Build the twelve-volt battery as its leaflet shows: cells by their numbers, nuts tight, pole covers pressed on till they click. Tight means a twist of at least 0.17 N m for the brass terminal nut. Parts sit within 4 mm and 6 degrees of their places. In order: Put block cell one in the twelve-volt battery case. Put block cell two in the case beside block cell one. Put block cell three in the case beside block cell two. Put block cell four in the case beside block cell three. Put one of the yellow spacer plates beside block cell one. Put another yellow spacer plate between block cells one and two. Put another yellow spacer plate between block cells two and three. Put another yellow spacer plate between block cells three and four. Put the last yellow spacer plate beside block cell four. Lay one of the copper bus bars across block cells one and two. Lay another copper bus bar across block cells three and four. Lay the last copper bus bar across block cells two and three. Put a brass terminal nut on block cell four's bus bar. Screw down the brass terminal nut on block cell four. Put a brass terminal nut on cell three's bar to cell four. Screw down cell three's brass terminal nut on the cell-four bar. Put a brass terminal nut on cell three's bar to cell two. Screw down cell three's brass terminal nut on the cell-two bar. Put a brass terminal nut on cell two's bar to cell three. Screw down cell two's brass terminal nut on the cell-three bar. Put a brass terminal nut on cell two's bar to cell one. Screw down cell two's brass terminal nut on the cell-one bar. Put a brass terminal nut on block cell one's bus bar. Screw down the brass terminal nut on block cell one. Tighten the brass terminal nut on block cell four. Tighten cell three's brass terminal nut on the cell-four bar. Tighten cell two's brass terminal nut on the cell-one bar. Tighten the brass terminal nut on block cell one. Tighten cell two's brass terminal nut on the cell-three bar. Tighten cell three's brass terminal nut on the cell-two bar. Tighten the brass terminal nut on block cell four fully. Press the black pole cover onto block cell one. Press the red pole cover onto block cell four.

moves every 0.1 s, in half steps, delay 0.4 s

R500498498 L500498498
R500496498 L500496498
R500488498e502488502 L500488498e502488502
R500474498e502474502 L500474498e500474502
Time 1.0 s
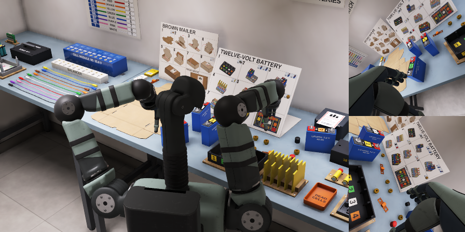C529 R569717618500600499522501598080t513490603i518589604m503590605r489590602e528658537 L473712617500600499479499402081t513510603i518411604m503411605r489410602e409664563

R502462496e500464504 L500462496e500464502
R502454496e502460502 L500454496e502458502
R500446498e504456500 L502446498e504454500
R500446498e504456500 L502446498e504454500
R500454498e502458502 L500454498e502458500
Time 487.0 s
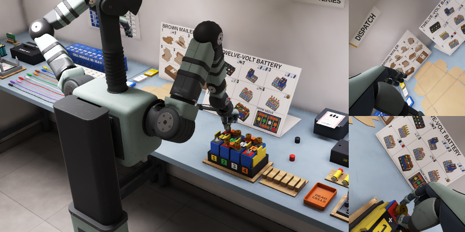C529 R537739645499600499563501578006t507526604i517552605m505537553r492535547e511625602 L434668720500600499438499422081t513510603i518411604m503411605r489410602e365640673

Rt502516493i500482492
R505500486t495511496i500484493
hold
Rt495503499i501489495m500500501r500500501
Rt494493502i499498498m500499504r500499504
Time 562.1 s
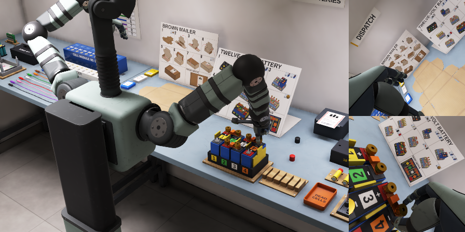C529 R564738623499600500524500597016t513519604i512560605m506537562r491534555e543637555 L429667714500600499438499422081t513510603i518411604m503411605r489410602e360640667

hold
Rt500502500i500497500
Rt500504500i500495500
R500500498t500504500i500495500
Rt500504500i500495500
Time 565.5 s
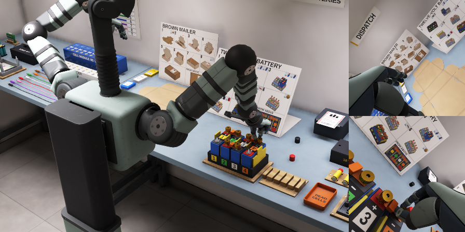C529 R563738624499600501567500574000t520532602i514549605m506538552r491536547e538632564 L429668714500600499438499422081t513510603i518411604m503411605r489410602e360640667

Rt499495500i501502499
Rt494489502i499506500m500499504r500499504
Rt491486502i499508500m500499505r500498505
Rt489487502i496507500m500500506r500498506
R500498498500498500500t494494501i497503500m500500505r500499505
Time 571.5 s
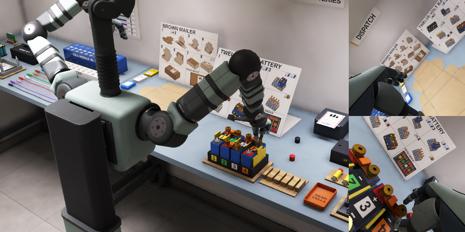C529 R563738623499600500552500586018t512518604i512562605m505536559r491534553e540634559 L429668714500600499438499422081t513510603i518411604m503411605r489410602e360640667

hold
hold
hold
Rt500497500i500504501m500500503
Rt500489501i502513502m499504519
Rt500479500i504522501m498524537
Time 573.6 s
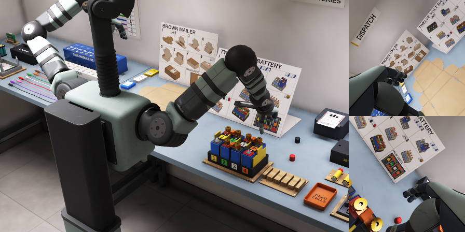C529 R575728631499600500559500581054t512505604i520572605m505572605r491534556e538632563 L429668714500600499438500422081t513510603i518411604m503411605r489410602e360640667

R578548557502518498500t500499500i500498500m500498500
R552550537t500501500i500500501m500499500
R526544516502506498500t501515497i500494499m500494498r500500499
R508524503t500501500i500499500m500499500r499500500
Rt500502500i500498499m500499500
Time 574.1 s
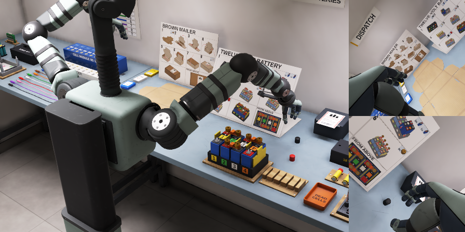C529 R600736651499600500573501568038t512513604i520564605m505564605r492534555e543651586 L429668714500600499438499422081t513510603i518411604m503411605r489410602e360640667

R498498496500500500500t500495501i500501500m500502501
hold
R500500498
hold
B507500500
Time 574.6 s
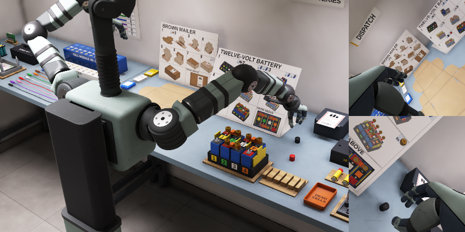C529 R604742653499600500575500566030t513518604i520561605m505561605r491534555e544659590 L429668714500600499438500422081t513510603i518411604m503411605r489410602e360640667

B517500500
B523500500
B519500500
B510500500
hold
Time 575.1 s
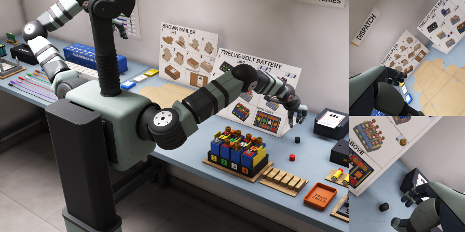C529 R605741655500600501575500566032t513517604i520561605m505562605r491534555e546659592 L430667715501600500438500422081t513510603i518411604m503411605r489410602e362640670

hold
hold
hold
hold
hold
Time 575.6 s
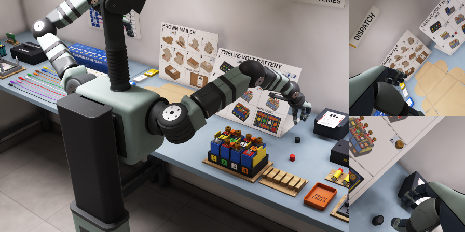C529 R609742659499600500575500566032t513517604i520562605m505562605r491534555e549658596 L434667720500600499438500422081t513510603i518411604m503411605r489410602e365640674

hold
hold
hold
R498518496
R500542496
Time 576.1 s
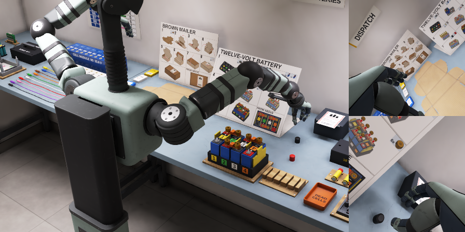C529 R609743660499600500575501566032t513517604i520562605m505562605r491534555e549659596 L435668721500600499438499422081t513510603i518411604m503411605r489410602e365640674

R500556496
R500556496
R498556496
R498554498 L498498496
R498544498
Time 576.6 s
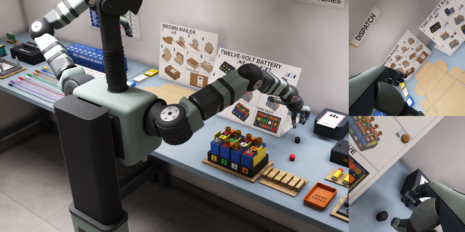C529 R609750659499600500575501566032t513517604i520562605m505562605r491534555e550663597 L434668720500600499438499422081t513510603i518411604m503411605r489410602e365640674

R500530498
R500516498
hold
hold
hold
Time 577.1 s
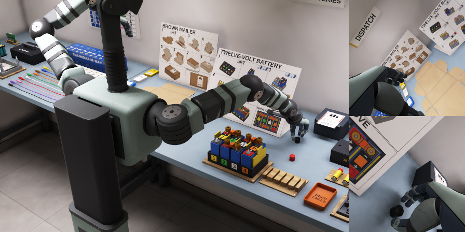C529 R609763659499600500575501566032t513517604i520562605m505562605r491534555e550673599 L434668720500600499438499422081t513510603i518411604m503411605r489410602e365640674

hold
Rt500501500m500499500
Rt500504500i500496500m500496500
hold
Rt500504500m500496500
Rt500503500i500496500m500496500
Rt500503500m500496500
Rt500503500i500496500m500496500
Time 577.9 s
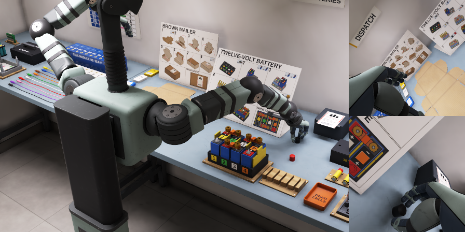C529 R609763659499600500575501566028t513519604i520560605m505560605r491534555e550674599 L434668720500600499438499422081t513510603i518411604m503411605r489410602e365640674

Rt500503500i500496500m500496500
Rt500503500i500496500m500496500
Rt499499500i500496500m500495500
Rt500502500i500499500m500499500
Rt500509498i500498499m500497498r500500499
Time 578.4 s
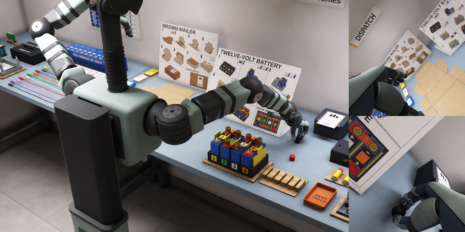C529 R609763659499600500575501566018t513523604i520554605m505554605r491534555e550674599 L434668720500600499438499422081t513510603i518411604m503411605r489410602e365640674

Rt501517495i499496498m500495497r500500497
Rt501518495i499494498m500493497
R498494498i499492498m500492497
R498472496r500500498
R491448495500502500500t501515495m500491496r500500498
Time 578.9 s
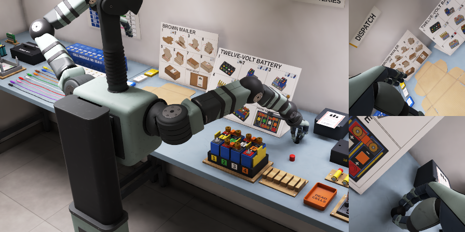C529 R609763659499600500575501566015t513524604i520552605m505552605r491534555e550674599 L434668720500600499438499422081t513510603i518411604m503411605r489410602e365640674

R467430487500508500500r500500498
R438422476500514500500r500500498
R413422466500520500500
R396428461500524500500r500501498
R386436460500526500500
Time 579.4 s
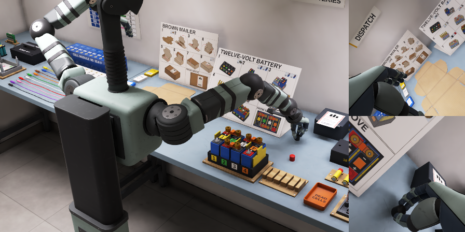C529 R607756659499600500576501565013t513526604i520552605m505552605r491534551e549664597 L434668720500600499438499422081t513510603i518411604m503411605r489410602e365640674

R384444458500528500500
R382450459498528500500r500501498
R380454459498528502500
R378460457500530502500
R377464455500530502500
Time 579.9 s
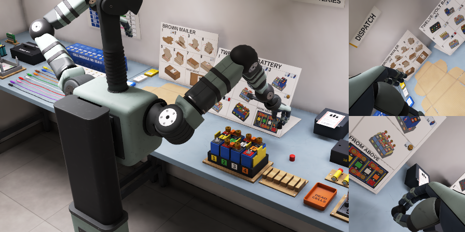C529 R582737650500600501588500548013t513526604i520552605m506552605r491535549e539637591 L434668720500600499438499422081t513510603i518411604m503411605r489410602e365640674

R375468455498530502500
R378476457498530500500
R388488458498528500500e428480523
R402500463500524502500
R431518474500518502500t502515494r500501500
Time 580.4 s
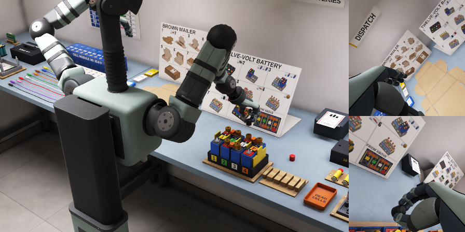C529 R553727639500600501597500526013t513526604i520552605m506552605r491536547e525624592 L434668720500600499438499422081t513510603i518411604m503411605r489410602e365640674

R463534485
R486544495498504502500
R496542498
R500528498
hold
